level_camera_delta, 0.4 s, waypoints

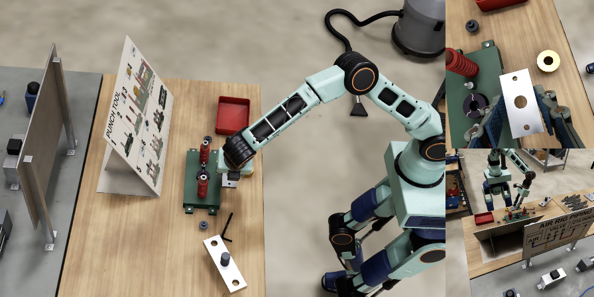R 138 1429 1073, 0 90 43, 100 1 -2, 43. Base. Camera 2410, 6 77 63, 100 -8 0

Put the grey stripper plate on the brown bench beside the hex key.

R545527465500500499490
